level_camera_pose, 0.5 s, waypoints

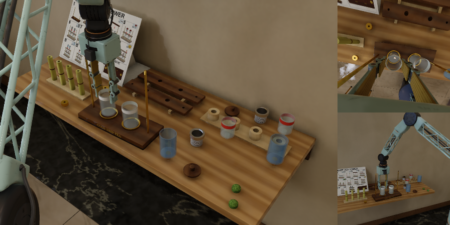R -234 833 1147, 0 100 0, 82 0 -57, 57. Base. Camera 957, 0 63 78, 100 0 0
R441708537500600500582500443057 B500500500

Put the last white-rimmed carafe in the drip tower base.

R441711537500600500582500443047
